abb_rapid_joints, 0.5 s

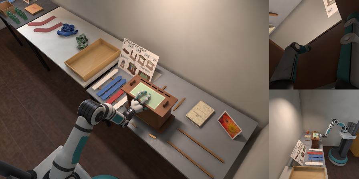R joints -10 55 106 12 -76 -3, 784 84 272, 100 -2 8, -8 -1 100, 40, tips 0 -28 146, 113 -36 129, 17 23 147, -17 23 147, -108 -35 134. Torso joints 746. Base. Camera 225 -442 1365, 40 46 -79, 67 -73 -9
MoveAbsJ [-10.5,55.0,105.9,11.8,-75.9,-3.0], vmax, fine, tool0;
g_MoveTo 40.3;
Set_thumb [0.0,-27.6,146.3];
Set_index [112.8,-36.4,129.3];
Set_middle [16.7,22.7,146.6];
Set_ring [-16.9,23.1,146.7];
Set_little [-108.0,-35.3,133.6];
Set_torso [746.2];
Set_base [0.0,0.0,0.0];

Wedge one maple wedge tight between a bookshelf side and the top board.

MoveAbsJ [-10.3,42.3,115.9,11.5,-56.3,-4.2], vmax, fine, tool0;
g_MoveTo 40.7;
Set_thumb [0.0,-28.3,146.5];
Set_index [112.2,-36.5,129.8];
Set_middle [16.6,22.9,146.8];
Set_ring [-16.7,23.1,146.8];
Set_little [-113.1,-36.2,129.5];
